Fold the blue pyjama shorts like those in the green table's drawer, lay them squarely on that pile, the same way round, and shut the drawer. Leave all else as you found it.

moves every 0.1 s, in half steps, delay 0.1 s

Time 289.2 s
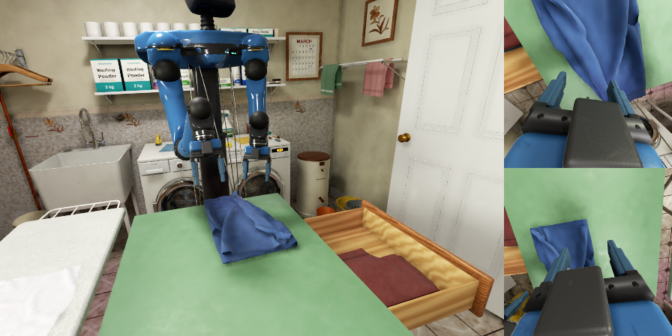C519 R463574435510594468405500469071e427564512 L499595488492598483405497530080e504573568

L485524487507526493500
L485526487507526493505
L483526488507528493500
L485526487507528493503
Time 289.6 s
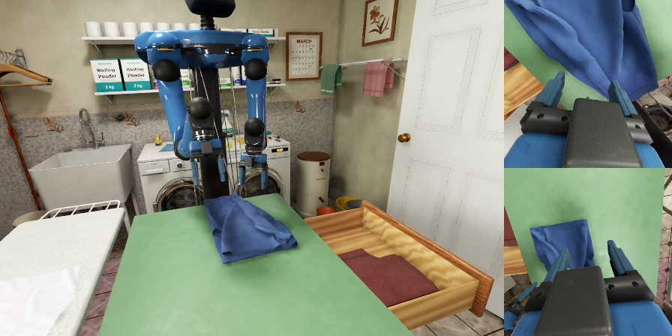C519 R463574435510594468405500469071e427564512 L495601485494599491413499549085e503572564

L485526487507526493500
L485528487507526493500
L485526487507528493500
L485528487506528495500
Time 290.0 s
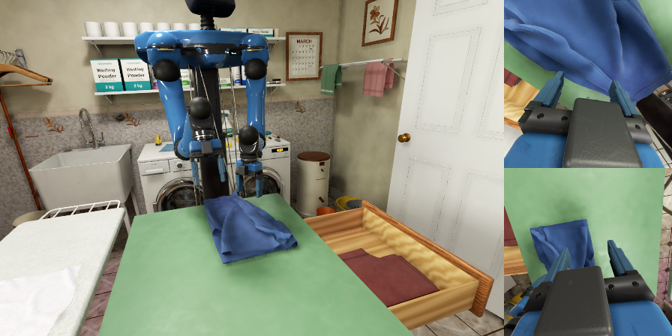C519 R463574435510594468405500469071e427564512 L492606482498600497424500564088e501570560

L483528488504528496500
L481526488502528498503
L479528486500528500500
L480530484498528500500
